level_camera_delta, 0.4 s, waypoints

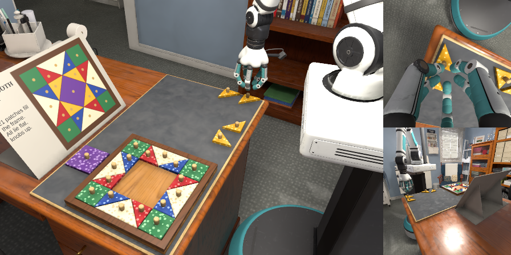R 217 615 1015, -1 100 -1, -83 -1 -55, 27, tips 0 -22 147, 21 -7 146, 13 18 147, -13 18 147, -21 -7 146. Base. Camera 704, 0 63 78, 100 -1 0

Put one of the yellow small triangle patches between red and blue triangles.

R503507507501500499501t500501500i500500501m500500500r500500500l500500500 B500500499
